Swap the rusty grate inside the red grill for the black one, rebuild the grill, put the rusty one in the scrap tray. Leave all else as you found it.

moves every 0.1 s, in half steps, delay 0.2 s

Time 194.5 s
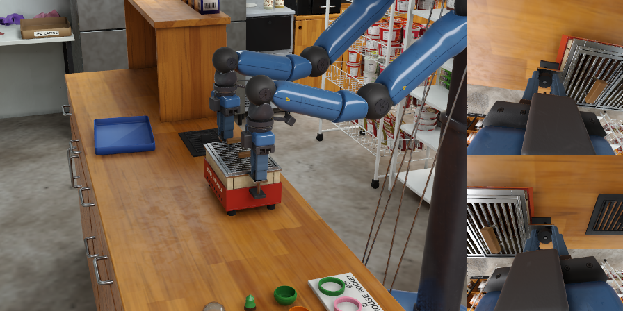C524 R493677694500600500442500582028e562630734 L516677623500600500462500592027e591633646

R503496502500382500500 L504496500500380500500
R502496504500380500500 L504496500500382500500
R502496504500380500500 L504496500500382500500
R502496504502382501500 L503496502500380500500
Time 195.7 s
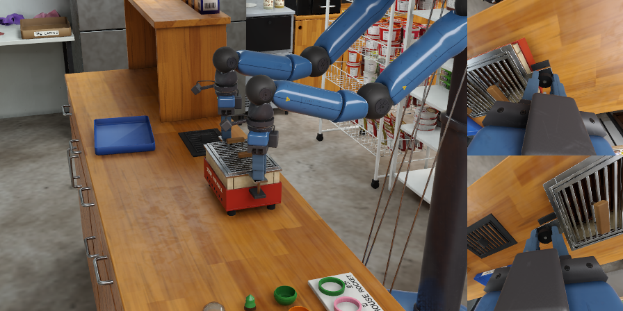C524 R494677694501600500512500401028e562630734 L516677623500600500489500401027e591633646

hold
hold
R500496500499502502510 L502496501500502500510
R500496500499506502508 L502496501500506500509
R500496500500518500500 L502496501500516500500
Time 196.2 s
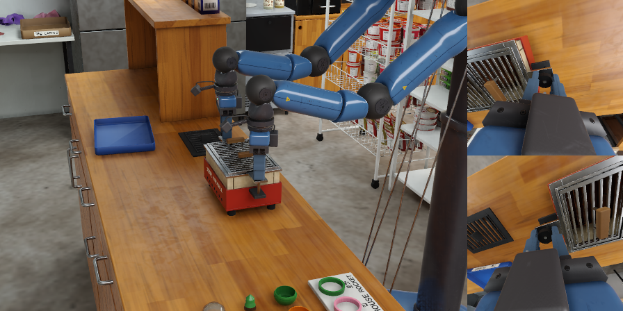C524 R494677694501600500514500401028e562630734 L516677623500600500491500400027e591633646

R500496500500534500500 L502496501500532500500
R502498501500568500500 L502500501500568500500
R502502501500602500500 L500500500500602500500
R502502501500616500500 L500500500500616500500
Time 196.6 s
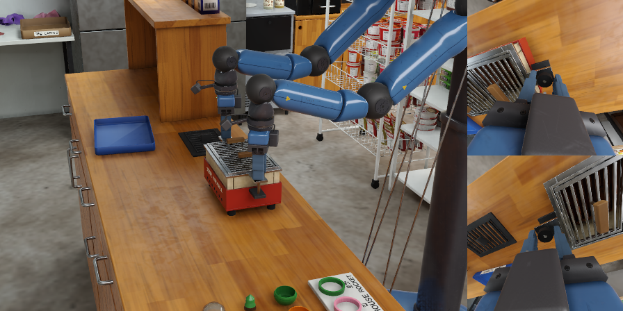C524 R493676694500600500500500400036e562629733 L516676624500600500478500402036e591633646

R500500500500618500500 L500500500500618500500
R500498500500618500500 L502500501500618500500
R502498501500618500500 L503500499500618500500
R502500501500618500500 L503500499500618500500
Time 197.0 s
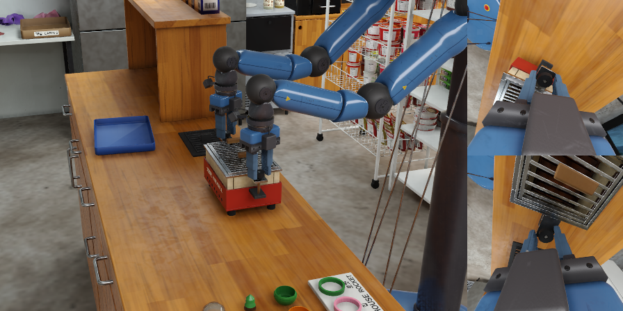C524 R494677695500600500427500432036e562630734 L516677623500600500414500449036e591633646

R502500501500618500500 L500500500500618500500
R500498500500618500500 L500500500500618500500
R501500498500618500500 L500498500500618500500
R501500498500618500500 L500498500500618500500
